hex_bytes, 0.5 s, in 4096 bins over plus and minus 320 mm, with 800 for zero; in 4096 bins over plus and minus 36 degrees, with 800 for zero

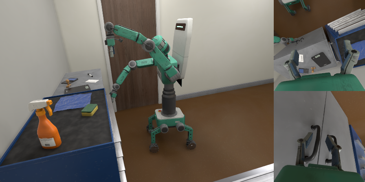R -399 882 1761, -41 81 -41, 72 0 -70, 41. L -213 237 1326, 0 100 0, 4 0 -100, 116. Base. Camera 1439, -3 39 92, 100 8 0

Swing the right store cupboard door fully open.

80C8047F67ED7FF7FBFF07FF7FE7FF800800800000800800800
